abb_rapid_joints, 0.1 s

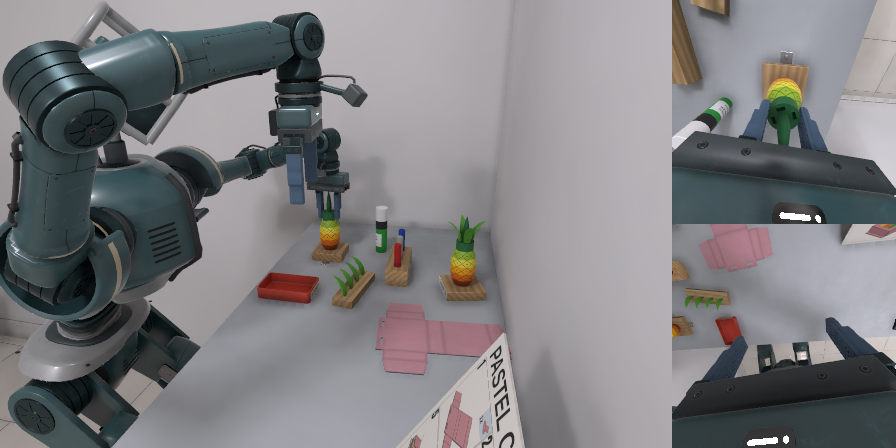R joints 147 24 -115 85 -40 98 -126, 403 -108 358, 0 0 -100, 0 -100 0, 110. L joints 55 80 -38 113 91 -108 -76, 369 402 129, 0 0 -100, -96 29 0, 39. Torso joints 254. Base. Camera 527 -745 535, -11 93 -35, 99 11 -3
T_ROB_R: MoveAbsJ [146.7,23.6,-114.6,85.0,-40.1,98.2,-126.4], vmax, fine, tool0;
T_ROB_R: g_MoveTo 110.0;
T_ROB_L: MoveAbsJ [55.0,79.9,-38.3,113.3,91.4,-107.8,-76.0], vmax, fine, tool0;
T_ROB_L: g_MoveTo 38.6;
Set_torso [254.2];
Set_base [0.0,0.0,0.0];

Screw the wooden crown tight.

T_ROB_R: MoveAbsJ [146.7,23.6,-114.5,85.0,-40.1,98.2,-126.4], vmax, fine, tool0;
T_ROB_L: MoveAbsJ [54.4,79.9,-37.8,113.2,91.0,-108.1,-104.1], vmax, fine, tool0;
T_ROB_L: g_MoveTo 32.7;
